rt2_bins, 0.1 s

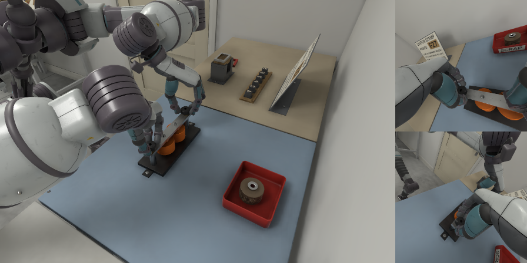R 705 -93 946, 0 1 -100, -32 95 1, 26, tips 21 36 154, 34 82 156, 9 82 155. L 702 89 945, 0 0 -100, -79 -62 0, 25, tips 21 -34 154, 34 -79 155, 9 -80 155. Base. Camera 1019 -400 1373, -36 65 -67, 87 49 0

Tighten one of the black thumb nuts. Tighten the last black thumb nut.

0 128 128 128 127 127 123 235 129 133 126 127 124 127 128 124 127 128 128 128 128 128 123 238 129 120 125 127 132 126 128 130 127 128 128 128
